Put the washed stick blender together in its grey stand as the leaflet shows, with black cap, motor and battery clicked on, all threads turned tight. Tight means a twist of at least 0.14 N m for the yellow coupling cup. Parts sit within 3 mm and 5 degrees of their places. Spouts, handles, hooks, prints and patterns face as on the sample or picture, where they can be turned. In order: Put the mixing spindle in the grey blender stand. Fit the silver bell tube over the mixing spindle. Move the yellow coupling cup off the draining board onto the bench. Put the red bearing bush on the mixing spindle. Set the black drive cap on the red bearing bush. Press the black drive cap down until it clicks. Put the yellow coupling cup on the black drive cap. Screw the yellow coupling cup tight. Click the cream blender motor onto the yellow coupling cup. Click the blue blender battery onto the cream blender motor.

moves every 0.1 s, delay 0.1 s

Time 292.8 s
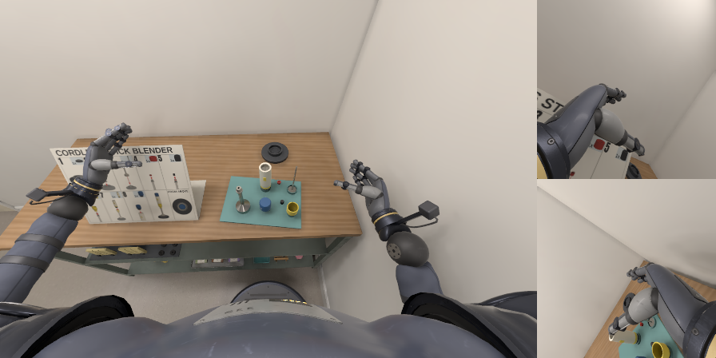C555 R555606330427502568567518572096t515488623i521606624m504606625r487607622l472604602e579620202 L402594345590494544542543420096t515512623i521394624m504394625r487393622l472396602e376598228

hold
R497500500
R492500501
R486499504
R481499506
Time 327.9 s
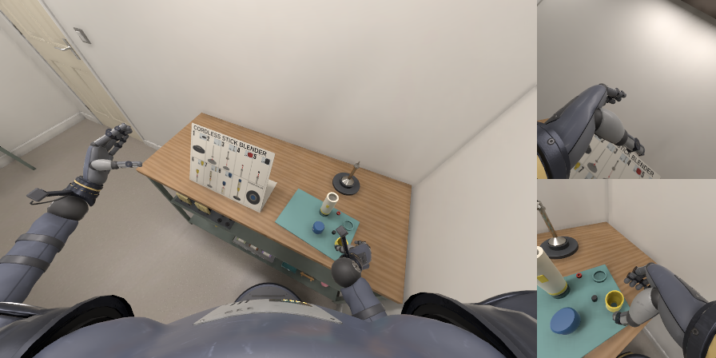C555 R573678300495589545599500512062t515508624i521585625m504586625r488586622l472588609e573621199 L402594345590494544542543420096t515512623i521394624m504394625r487393622l472396602e376598228

R500503501
R500507503
R500513506
R500517509
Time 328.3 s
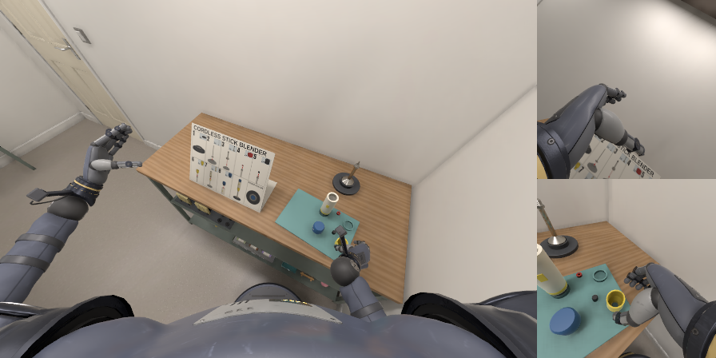C555 R573680301495589545599500512062t515508624i521585625m504586625r488586622l472588609e572621199 L402594345590494544542543420096t515512623i521394624m504394625r487393622l472396602e376598228

R499517509499499500500
R499514507t500504500i500496500m500496500r500496500l500496500
R499510505t500505500i500495500m500495500r500495500l500495500
R500506503i500495500m500495500r500495500l500496500
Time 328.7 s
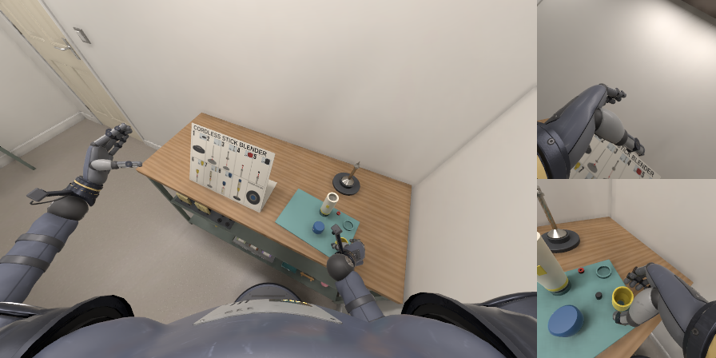C555 R572687304494589544599500513058t515510624i521583625m504584625r488583622l472585609e571624204 L402594345590494544542543420096t515512623i521394624m504394625r487393622l472396602e376598228

R500503501t500504500i500495500m500495500r500495500l500496500
Rt500504500i500495500m500495500r500495500l500496500
Rt500504500i500495500m500495500r500495500l500496500
Rt500504500i500495500m500495500r500495500l500496500
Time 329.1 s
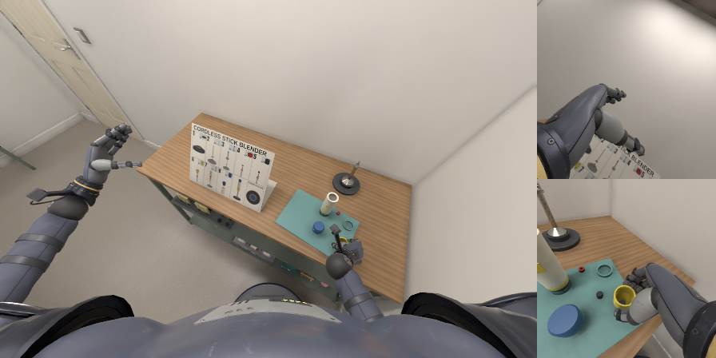C555 R572688305494589544599500513047t515515624i521577626m504577625r488577622l472580609e570624205 L402594345590494544542543420096t515512623i521394624m504394625r487393622l472396602e376598228

Rt500504500i500495500m500495500r500495500l500496500
Rt500504500i500495500m500495500r500495500l500496500
Rt500499500i500497500m500499500r500495500l500496500
Rt500513498i500494499m500497499r500496500l500494500
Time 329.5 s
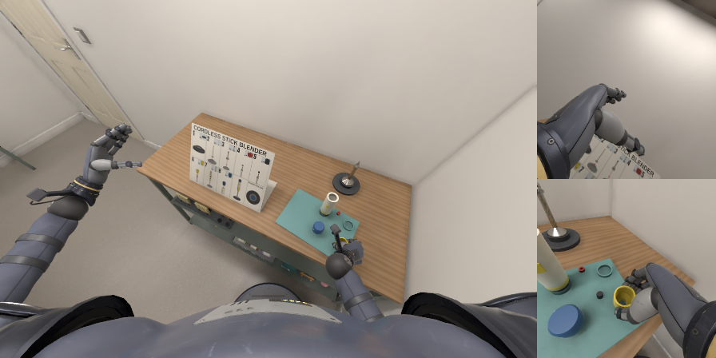C555 R572688305494589544599500513040t515517625i521572626m504572626r488571622l472575609e570624205 L402594345590494544542543420096t515512623i521394624m504394625r487393622l472396602e376598228

Rt502527493i500488497m500494498
Rt503537488i499482495m500491497
Rt503534489m500490497
Rt503534489i499478494m501487496r500497500l500498500
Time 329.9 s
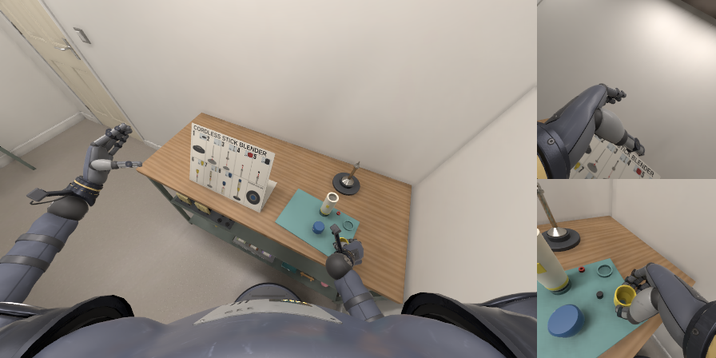C555 R572688305494589544599500513036t515522624i521572626m504573626r488568622l472569609e570624205 L402594345590494544542543420096t515512623i521394624m504394625r487393622l472396602e376598228

Rm501486496
hold
R500499500
R500495500
